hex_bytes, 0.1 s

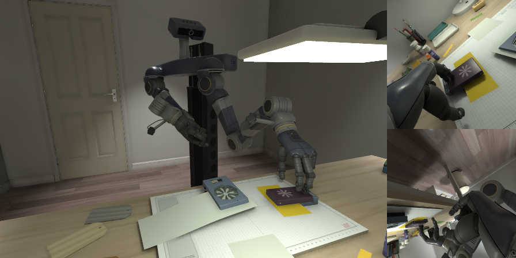R 29 187 688, 64 14 -76, 44 74 51, 17, tips 15 24 124, 15 69 126, 6 43 74, -10 40 66, -22 39 60. L 265 259 498, -3 99 -10, -14 10 99, 70, tips 15 -4 124, 24 -89 126, 6 -89 125, -10 -40 66, -22 -39 60. Camera 1024, -1 20 98, 100 3 0

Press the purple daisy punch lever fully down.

8008008008008008009347FF79380080186C80A8008008008008008008008008008057FE7DB8008008004288008008008008008008077F1801800800800800800800
